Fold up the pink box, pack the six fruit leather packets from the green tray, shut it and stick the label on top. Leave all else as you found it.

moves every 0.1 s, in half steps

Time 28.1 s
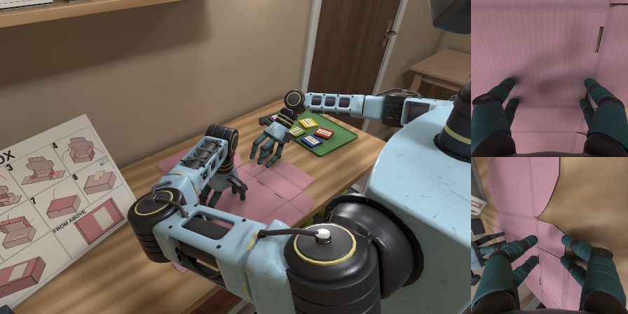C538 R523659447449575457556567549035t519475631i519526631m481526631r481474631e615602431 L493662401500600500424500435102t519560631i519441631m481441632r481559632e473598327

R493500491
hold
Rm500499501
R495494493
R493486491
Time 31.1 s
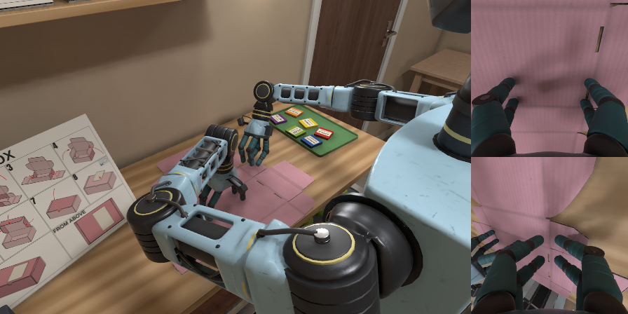C538 R515655442480586453567547558015t519484631i519516631m481515631r481485631e591596429 L493662401500600500424500435103t519560631i519441631m481440632r481559631e473598327

hold
R500500498500500500500
hold
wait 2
R521484508498510522500t500490500i500510500m500510500r500490500
R542472519498518542500 L500510498
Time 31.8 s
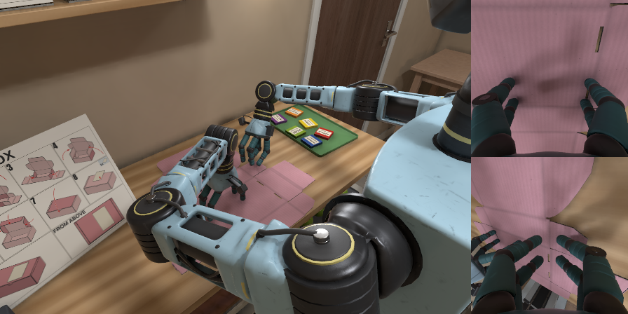C538 R516655443475585453565551556026t519479631i519520631m481520631r481480631e592596429 L493662401500600500424500435103t519560631i519441631m481440632r481559631e473598327

R557472528497522552500t500493500
R557484530497520546500i500503500 L500512498
R544508525497512530500
R528528519498506516500 L498514496
R511538507
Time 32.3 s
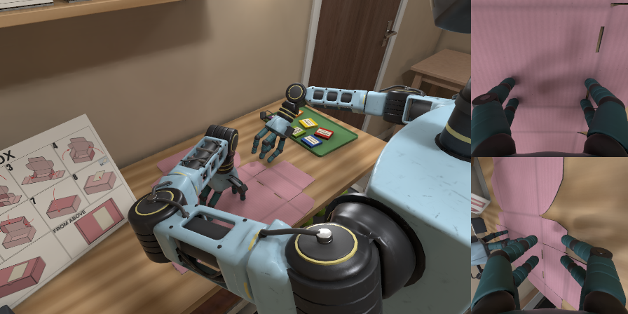C538 R524654448450575456557566549035t519475631i519525631m481525631r481475631e615600432 L493662401500600500424500434103t519560631i519441631m481441632r481560631e473598327

R500538500
R496526496
R496514496
hold
hold
R494500495
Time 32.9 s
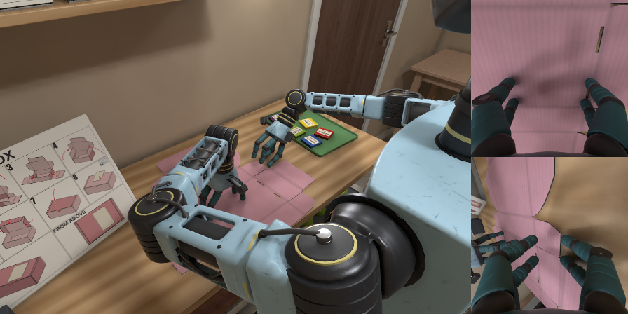C538 R524659448450575456556567549034t519475631i519525631m481525631r481474631e615603431 L493662401500600500424500434103t519560631i519441631m481441632r481560631e473598327

R491500491i500501500
R487500489
R487500489m500501500
R489500491
Ri500501500m500501500
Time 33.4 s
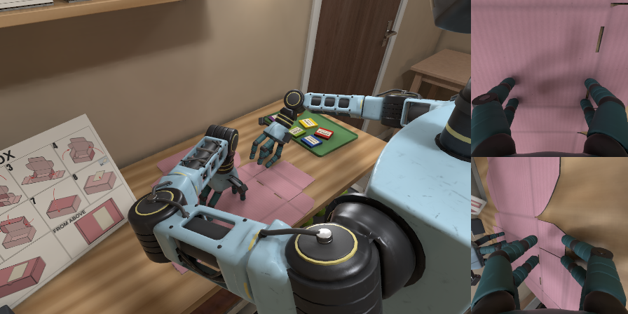C538 R523658447450575457556566549035t519475631i519526631m481526631r481474631e614603431 L493662401500600500424500434103t519560631i519441631m481441632r481560631e473598327

hold
hold
R496498496
R496496496i500499500
R496492496m500499500
R496490496
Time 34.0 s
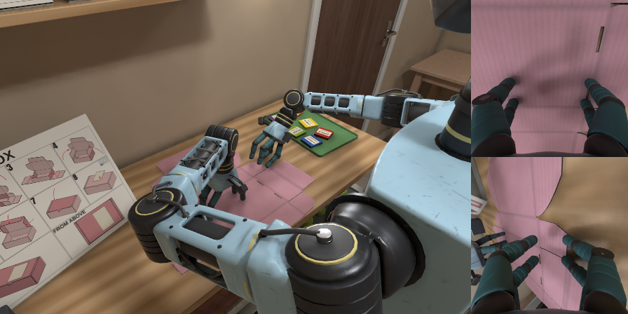C538 R522658446450575457556566549036t519475631i519527631m481527631r481474631e614603431 L493662401500600500424500434103t519560631i519441631m481441632r481560631e473598327

R496488496i500498500m500498500e502490504
R496488496i500497500m500497500
hold
Rm500496500
Ri500496499
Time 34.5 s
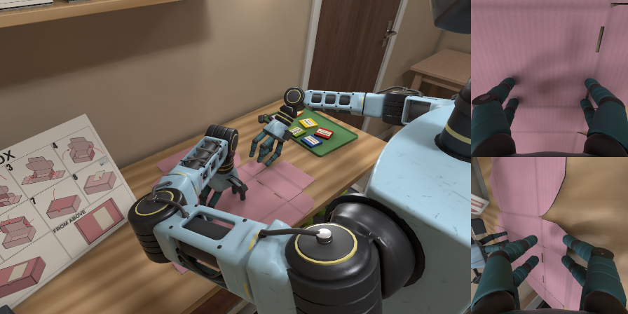C538 R522656446450575457556566549037t519475631i519527631m481527631r481474631e615601432 L493662401500600500424500434103t519560631i519441631m481441632r481560631e473598327

Rm500496500
Ri500496499m500495500
hold
R494496495i500496499m500495499
R493490493
R491482493i500496500m500495499
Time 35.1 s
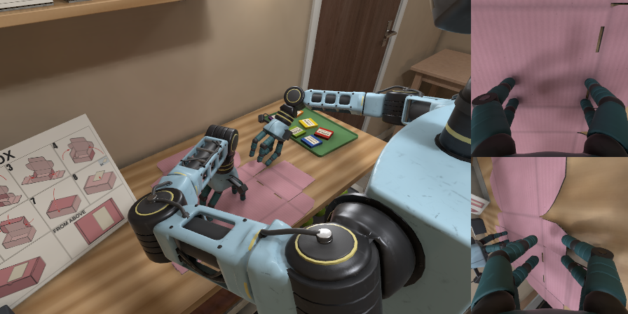C538 R522655446450575457556566549035t519475631i519526631m481527632r481474631e615601432 L493662401500600500424500434103t519560631i519441631m481441632r481560631e473598327

R489478491m500495499
R487474489
R484472484
R478470480m500494499
R472472475
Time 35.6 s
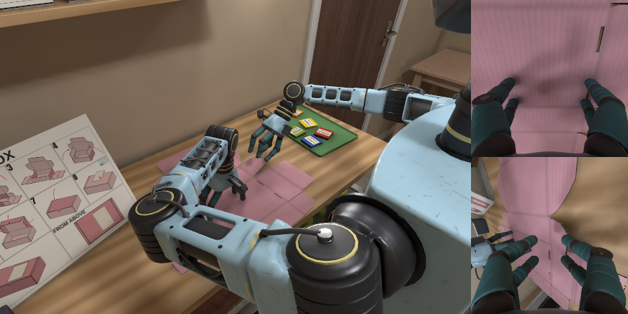C538 R521650445450575457557566549035t519475631i519525631m481526631r481474631e615599432 L493662401500600501424500434103t519561631i519441631m481441632r481560631e473598327

R467476470m500494499
R460482464
R454490459i500499500
R449500454i500502501
R450508457500500498500t500505500i500500502m500499502r500505500
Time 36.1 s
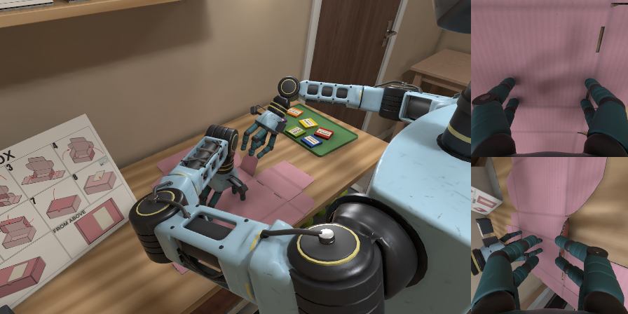C538 R514644439450575457556566550024t519475631i519514628m481515628r481474631e611598433 L493662401500600501425500434103t519561631i519441631m481441632r481560631e473598327

R454514459505500492500i500503503
R470520475511500487500t500505500i500506503m500505504r500505500
R494522495514500485500t500501500i500507503r500501500
R513526513510500485500t500507498i500497500m500498501r500510497
R524532525504496480500t500514495i500489496m500489496r500521492 L500514498
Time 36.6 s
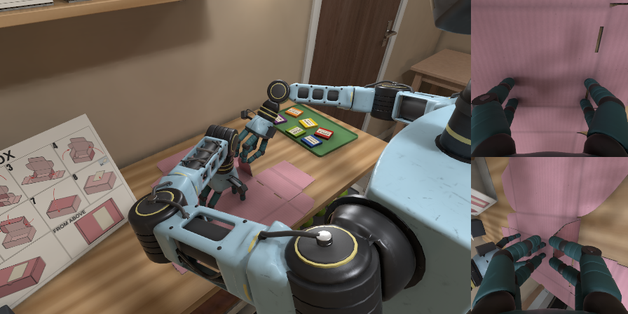C538 R509647435456581461561559553007t519481631i519505626m481505626r481481631e606597432 L493662401500600500425500434103t519560631i519440631m481440631r481559631e473598328

R523536529500492478500t500518493i500485493m500485493r500527488
R519536530497488474500t500498502i500518508m500518508r500497503
R515540530493486471500t500497502i500526511m500519508
R515550530491486469500i500532513r500496502
R511550525493488473500t500501500i500538515m500507502
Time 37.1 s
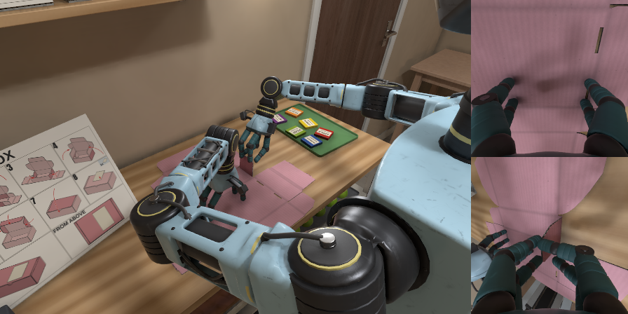C538 R514650440472585456564551557000t519481632i519491616m481514630r481479632e596596431 L493662401499600501424500434104t518560631i519440631m481440632r481559631e473598328

R506544515t500503500i500544518r500505499
Rt500505500i500552521r500508499
Rt500505498i500531521m500497499r500509497
Rt500508497i500522518m500492497r500514495
Rt500507497m500494498r500511496
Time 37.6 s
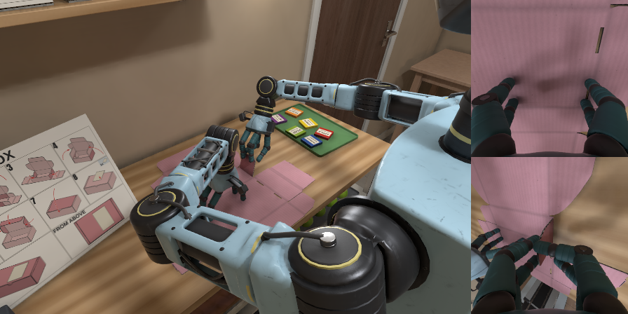C538 R515652443477586454565549558000t518480632i519487611m481513630r481477633e592595430 L493662401500600501424500435104t518561631i519440631m481440632r481560631e473598328

Ri500522518
Rt500510497i500520518m500496499r500516495
Rt500512496i500519517m500494497r500519494
R500528498i500516515m500494497
R500518500503498488500t500505499i500506508m500499500r500508498
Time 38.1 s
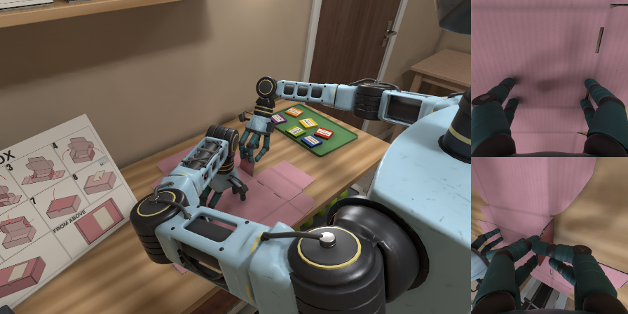C538 R515652442477586454565549558000t518480631i519486610m481505627r481477632e592595429 L493662401500600501424500435104t518560631i519440631m481440632r481560631e473598328

R500502502508498483500t500499500i500501500m500505502r500499500
R504488504510498483500t500496500i500503501m500507502r500496500
R505472507507498487500t500495500i500506503m500508501r500494500
R515462514500498498500t500494500i500522514m500514502
R522462518493498507500t500497500i500528517m500513502r500499500e515482514
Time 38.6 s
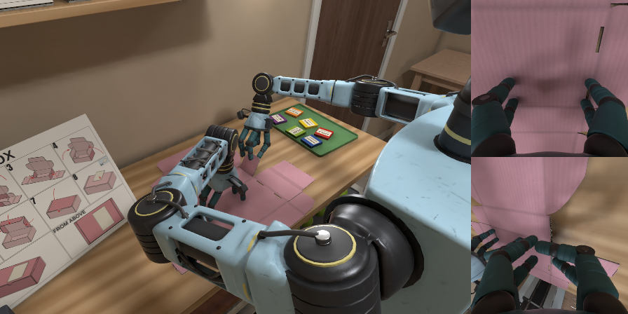C538 R515650444484589457568541560000t518475632i519490612m481512629r481473632e591593430 L493662401500600500424500435104t519561631i519440631m481440631r481560631e473598328

R518472516491498509500i500527515m500511502r500501499
Ri500520509r500502499
Ri500513505
Ri500508502
Rt500501499i500505501m500501500
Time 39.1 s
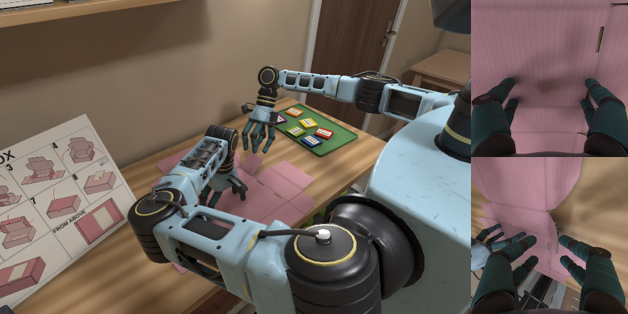C538 R518645446481586453566546559033t518473632i519523630m481525631r481474631e593591431 L493662401500600500424500435104t519561631i519441631m481440632r481560631e473598328

hold
Rm500501500
hold
R500502500
Ri500501500
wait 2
R504516500491502509500i500498500m500498500r500502500
R506528503484502518500t500506499i500491498m500490498r500510498
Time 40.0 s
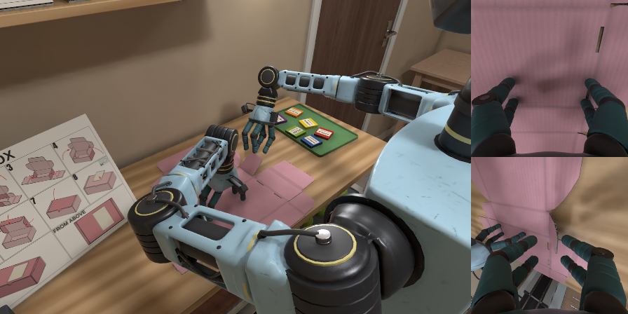C538 R518646446480586453566548558035t518474631i519525631m481526631r481474631e593591431 L493662401500600500424500435104t519561631i519441631m481440632r481560631e473598328

R504536500482502520500t500509500i500496500m500495500r500505500
R496536496486500515500t500503501i500497501m500496501r500504501
R489534489t500503501i500498501m500497501r500503501
R484530484500500500500t500503500i500496500r500504500
R482528482504500496500t500504499i500494499m500494498r500507498
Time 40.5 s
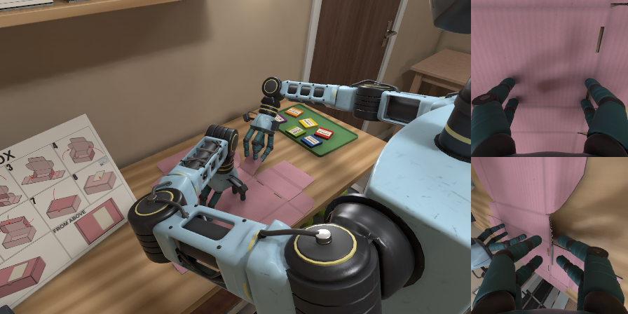C538 R517653445472579445561558554021t518482631i519519631m481518631r481482631e593596429 L493662401500600500424500435104t519561631i519441631m481440632r481560631e473598327

R484526484t500512496i500483494m500482493r500518493
R487520489504500496500t500502499i500497499m500496499r500504499
R493510493502500498500t500497502i500503502m500504502r500495502
Rt500494502i500507503m500509503r500491503
Rm500506502r500494502
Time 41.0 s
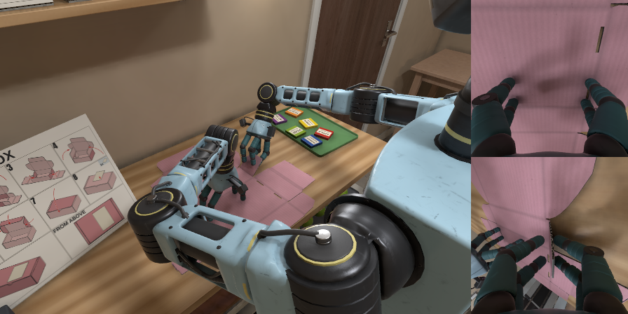C538 R515656443474581447562556555012t518485631i519513630m481513630r481487630e590597428 L493662401500600500424500435104t519561631i519441631m481440632r481560631e473598328

hold
Rm500501500r500499500
Rt500502500i500497499m500497499r500503499
Rt500506498i500491497m500491497r500509497
Rt500502499i500496499m500496499r500504499
Rt500505498i500491497m500491497r500509497
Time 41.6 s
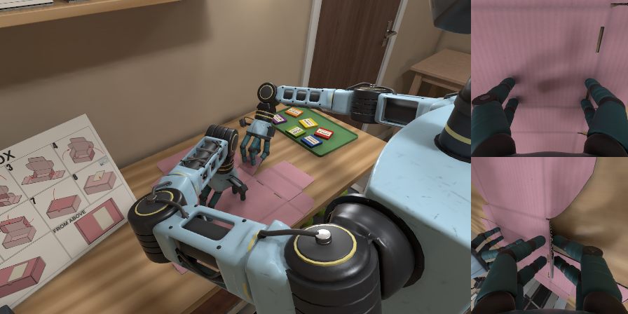C538 R515656443474581447562556555008t518487630i519511629m481511629r481489629e590597428 L493662401500600500424500435104t519561631i519441631m481440632r481560631e473598328

Rt500510496i500484493m500484493r500516493
Rt500517492i500474485m500474485r500526485
Rt500518491i500472481m500473482r500529481
Rt500516491m500473482
Ri500473481r500528481 L498498498
L496470496e492480499
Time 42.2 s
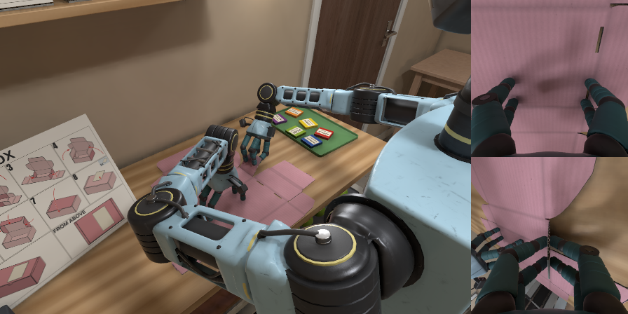C538 R515657443474581447562556555000t518493628i519506628m481506628r481493628e590597428 L493662401500600500424500435103t519560631i519441631m481440632r481560631e473598328

R504500496 L495440493500498500500
R511498487502500502500 L495414489
R518498480502502504500 L491412473t500501500i500499500m500499500r500501500
R523498476 L481424448502500496500
R522498478502502504500 L468438420505500492500i500499500r500501500
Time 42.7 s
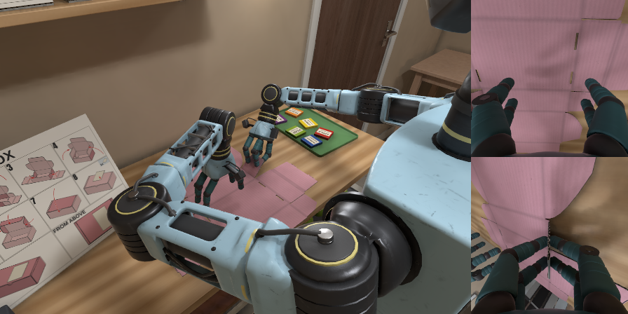C538 R517657441472581448562556555000t518493627i519506628m481506628r481493628e597598430 L491647396501600502425502434105t519561631i519439631m481439632r481561631e468592323

R520498478502500504500 L457450393507500491500
R516498480503500506500 L449456376507500489500
R516496482507500511500 L445462370507502489500
R516496484508500515500 L439468369509502487500
R515494488512500517500 L431478372510502485500e491476342
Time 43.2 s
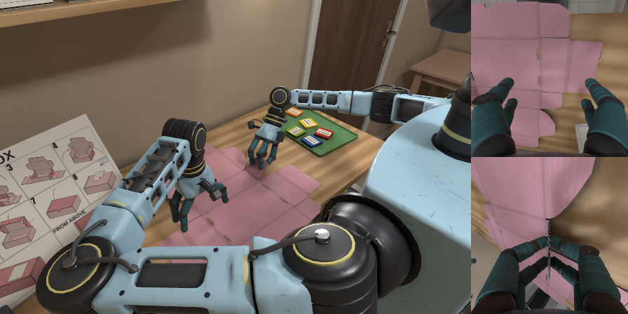C538 R520656437467581452558558557000t518493627i519506628m481506628r481493628e606600432 L479639372509599509425512435106t519561631i519439631m481439632r481561631e459589296

R513494489516498524500 L423486373512500483500e507470342
R513494489521496532500 L417490375512500483500e520464347
R515496490524494541500 L431494396509500487500
R519496488527492549500e589504493 L457494433
R523498490531490553500 L483498470502500496500
